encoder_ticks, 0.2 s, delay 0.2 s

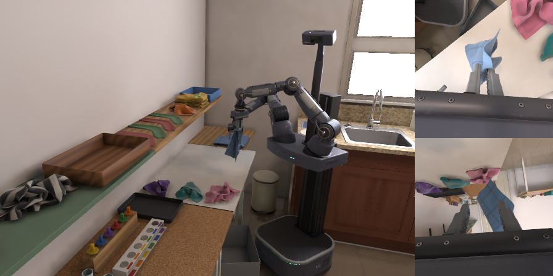R joints -58 -63 -102 117 -20 46 -92, 314 -374 961, 59 64 -50, -71 70 6, 48. L joints -75 68 -54 63 34 80 -57, 412 -196 1092, 0 0 -100, 100 6 0, 9. Torso joints 593. Base. Camera 1540 1276 1670, -49 -81 -33, -86 52 1
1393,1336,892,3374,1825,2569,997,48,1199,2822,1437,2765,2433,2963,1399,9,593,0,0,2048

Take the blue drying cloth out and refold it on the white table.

1360,1249,874,3308,1808,2659,911,52,1199,2822,1437,2766,2433,2963,1399,5,593,0,0,2048
